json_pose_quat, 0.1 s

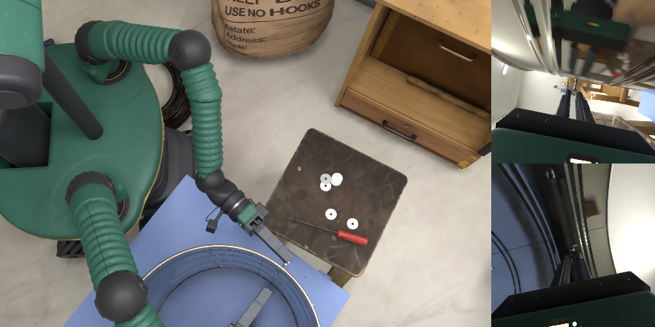R 451 -441 803, 65 76 0, 0 0 100, 16. L 507 -358 802, 66 -75 -1, 2 3 -100, 13. Base. Camera 403 -496 2012, 2 29 -96, 100 -5 0
{"right": {"position": [0.451, -0.441, 0.803], "rotation": [0.242, 0.246, 0.663, 0.665], "gripper": 0.016}, "left": {"position": [0.507, -0.358, 0.802], "rotation": [0.262, -0.240, 0.667, -0.654], "gripper": 0.013}, "base": [0.000, 0.000, 0.000]}

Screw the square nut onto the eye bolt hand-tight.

{"right": {"gripper": 0.000}, "left": {"position": [0.499, -0.358, 0.802], "gripper": 0.001}}
